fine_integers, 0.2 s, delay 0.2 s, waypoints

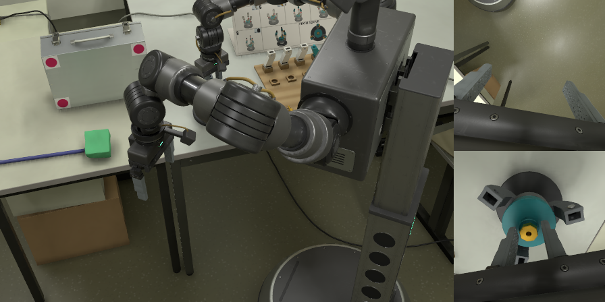R 580 -254 127, -1 0 -100, 44 90 0, 36. L 359 456 483, 0 0 -100, 0 100 0, 110. Base. Camera -197 1213 1494, 31 -63 -71, -91 -42 -3
57997,-25377,12738,-7077,-30511,16,3614,35891,45557,48329,0,-31412,8,11000,0,0,0

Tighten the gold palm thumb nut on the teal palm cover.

57961,-25427,12751,6024,-30774,-85,3614,35895,45527,48332,0,-31415,5,11000,24,-1,1
